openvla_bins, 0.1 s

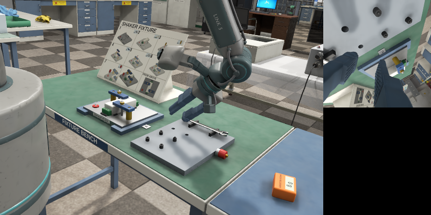R 40 8 920, -62 49 61, -78 -48 -41, 35. Base. Camera 450, 7 -92 -39

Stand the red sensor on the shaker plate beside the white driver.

142 135 117 144 116 118 100 128 128 128
